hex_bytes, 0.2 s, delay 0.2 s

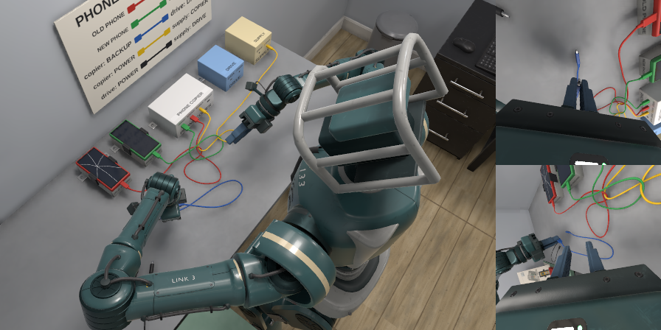R 10 959 665, -67 66 -34, 42 71 57, 29. L -155 1037 488, -4 97 24, -21 -24 95, 8. Base. Camera 1122, 5 85 52, 100 -5 0

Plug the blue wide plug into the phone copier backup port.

800800800800800800BDA73D91E81671273F95FFFF800800800
